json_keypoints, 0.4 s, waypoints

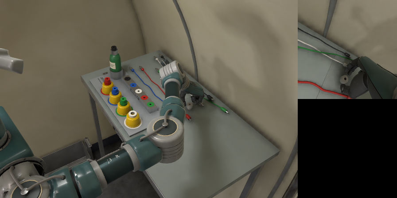R 741 -31 36, 0 1 -100, 94 -33 0, 33, tips 15 23 124, 23 71 126, 6 71 125, -10 40 66, -21 39 60. Base. Camera 75 -530 794, 49 56 -67, 75 -66 0
{"arm": {"points": [740.7, -31.8, 155.6, 715.8, -21.9, 35.7, 766.0, -39.6, 35.6], "thumb": [15.0, 22.6, 124.1], "index": [23.3, 70.8, 125.7], "middle": [6.1, 70.8, 125.4], "ring": [-9.8, 40.4, 65.8], "little": [-21.5, 39.2, 59.7]}, "base": [0.0, 0.0, 0.000]}

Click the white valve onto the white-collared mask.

{"arm": {"points": [741.2, -32.0, 144.9, 717.1, -22.3, 24.9, 766.0, -39.5, 24.9], "thumb": [15.1, 25.1, 124.6], "index": [23.3, 67.9, 125.7], "middle": [6.1, 68.3, 125.4], "ring": [-9.9, 40.4, 65.4], "little": [-21.3, 39.2, 59.8]}, "base": [0.0, -0.2, 0.000]}
